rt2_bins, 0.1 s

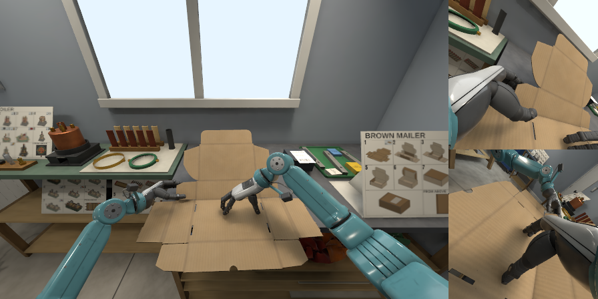R 576 -59 814, 1 3 -100, 0 100 3, 96, tips 16 -13 123, 21 103 125, 3 105 125. L 640 160 848, 19 -94 -27, -95 -24 17, 51, tips 15 -14 124, 21 -81 125, 4 -79 125. Base. Head 0 29. Camera 214 0 1260, 88 0 -48, 0 -100 0

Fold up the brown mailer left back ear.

0 128 128 128 128 128 128 0 128 128 128 128 128 128 129 128 128 121 121 133 131 129 125 123 128 128 128 128 128 128 128 128 128 128 128 128 128 128
